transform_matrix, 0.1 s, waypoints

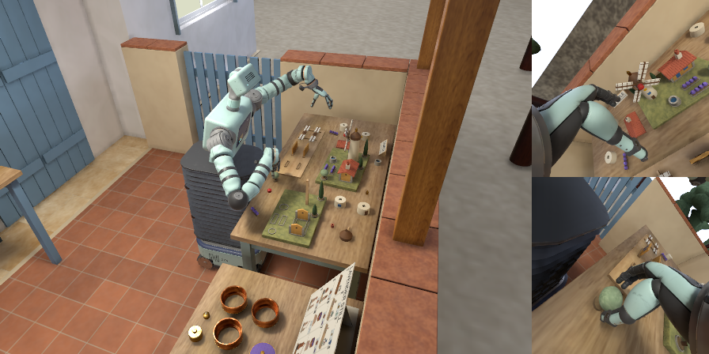R 327 -93 53, 0 0 -100, 0 100 0, 53, tips 13 7 104, 20 73 106, 5 73 105. L 501 232 302, 0 0 -100, -100 -1 0, 81, tips 13 10 103, 18 -89 104, 3 -90 105. Base. Camera 797 -1606 1231, -26 75 -60, 95 30 -4
right matrix: -1.000 0.003 0.003 0.327 0.003 1.000 -0.001 -0.093 -0.003 -0.001 -1.000 0.053; gripper: 0.053; thumb: 0.013 0.007 0.104; index: 0.020 0.073 0.106; middle: 0.005 0.073 0.105
left matrix: 0.006 -1.000 0.000 0.501 -1.000 -0.006 -0.004 0.232 0.004 0.000 -1.000 0.302; gripper: 0.081; thumb: 0.013 0.010 0.103; index: 0.018 -0.089 0.104; middle: 0.003 -0.090 0.105
base: 0.000 0.000 0.000

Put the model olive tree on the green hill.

right matrix: -1.000 0.004 0.003 0.327 0.004 1.000 -0.001 -0.093 -0.003 -0.001 -1.000 0.043; gripper: 0.048; thumb: 0.013 0.012 0.104; index: 0.020 0.070 0.106; middle: 0.005 0.070 0.105
left matrix: 0.000 -1.000 -0.001 0.501 -1.000 0.000 0.001 0.232 -0.001 0.001 -1.000 0.302
